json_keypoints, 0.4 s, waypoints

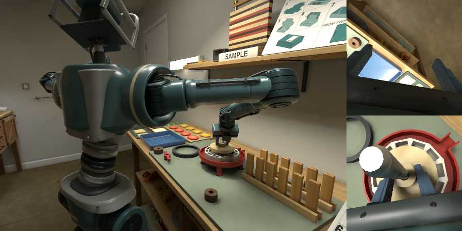R 485 -263 144, 49 30 -82, 52 -86 0, 39. L 302 359 354, 0 0 -100, 0 100 0, 110. Base. Camera -351 -561 461, 80 56 -20, 57 -82 -2
{"right": {"points": [426.3, -298.5, 241.8, 470.1, -237.4, 143.7, 500.7, -288.2, 143.6]}, "left": {"points": [301.5, 358.8, 473.8, 301.6, 423.6, 353.7, 301.8, 293.6, 353.8]}, "base": [0.0, 0.0, 0.000]}

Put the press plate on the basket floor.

{"right": {"points": [427.0, -298.8, 241.0, 465.7, -230.2, 142.7, 505.5, -295.1, 142.6]}, "left": {"points": [301.7, 358.9, 473.3, 301.7, 423.7, 353.2, 301.9, 293.7, 353.4]}, "base": [0.0, 0.1, 0.000]}
